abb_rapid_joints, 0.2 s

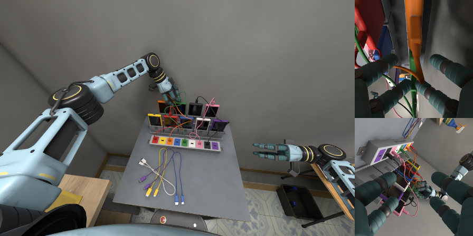R joints -1 54 1 80 132 -92 -134, 409 -309 151, 9 97 -21, -58 22 78, 41, tips 19 -29 131, 19 29 131, -19 29 131, -19 -29 131. L joints 87 21 -86 49 112 -77 -155, 621 81 214, 1 -49 -87, 100 0 2, 38, tips 19 27 131, 19 -27 131, -19 -9 130, -19 9 130. Torso joints 743. Base. Camera 130 9 622, 66 8 -74, 13 -99 0
T_ROB_R: MoveAbsJ [-1.4,53.7,0.6,80.1,132.0,-91.6,-134.1], vmax, fine, tool0;
T_ROB_R: g_MoveTo 41.5;
T_ROB_R: Set_thumb [18.6,-28.7,131.3];
T_ROB_R: Set_index [18.6,29.0,131.0];
T_ROB_R: Set_middle [-18.6,29.2,131.3];
T_ROB_R: Set_ring [-18.6,-28.9,131.2];
T_ROB_L: MoveAbsJ [87.5,21.2,-85.5,49.5,111.8,-76.8,-154.9], vmax, fine, tool0;
T_ROB_L: g_MoveTo 37.5;
T_ROB_L: Set_thumb [18.5,26.8,131.1];
T_ROB_L: Set_index [18.6,-26.9,131.3];
T_ROB_L: Set_middle [-18.6,-9.1,130.1];
T_ROB_L: Set_ring [-18.6,9.2,130.2];
Set_torso [743.2];
Set_base [0.0,0.0,0.0];

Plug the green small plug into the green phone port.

T_ROB_R: MoveAbsJ [-0.9,53.6,0.3,79.7,131.9,-91.8,-134.0], vmax, fine, tool0;
T_ROB_R: g_MoveTo 41.3;
T_ROB_R: Set_thumb [18.6,-28.7,131.2];
T_ROB_R: Set_index [18.6,29.1,130.9];
T_ROB_R: Set_middle [-18.6,29.4,131.3];
T_ROB_R: Set_ring [-18.6,-29.5,131.2];
T_ROB_L: MoveAbsJ [86.9,20.6,-85.8,48.8,111.4,-76.5,-154.9], vmax, fine, tool0;
T_ROB_L: g_MoveTo 37.3;
T_ROB_L: Set_thumb [18.5,26.1,131.1];
T_ROB_L: Set_index [18.6,-27.4,131.1];
T_ROB_L: Set_middle [-18.6,8.3,121.5];
T_ROB_L: Set_ring [-18.6,-8.8,121.4];
